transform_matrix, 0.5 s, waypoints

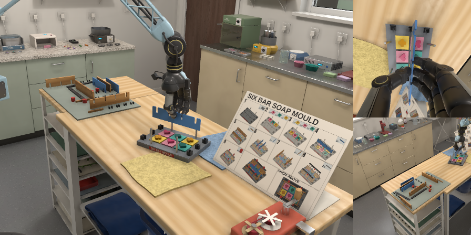R 614 -528 154, 11 -2 -99, 99 3 11, 0, tips 0 -13 176, 30 10 178, 0 9 178, -30 9 179. Camera -442 -1201 681, 77 49 -40, 55 -83 5
matrix: -0.026 0.994 0.106 0.614 0.999 0.028 -0.019 -0.528 -0.022 0.106 -0.994 0.154; gripper: 0.000; thumb: 0.000 -0.013 0.176; index: 0.030 0.010 0.178; middle: 0.000 0.009 0.178; ring: -0.030 0.009 0.179

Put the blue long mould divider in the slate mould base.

matrix: -0.032 0.994 0.104 0.614 0.997 0.039 -0.067 -0.526 -0.071 0.102 -0.992 0.108; thumb: 0.000 0.003 0.169; index: 0.030 0.003 0.175; middle: 0.000 -0.002 0.172; ring: -0.030 0.000 0.175
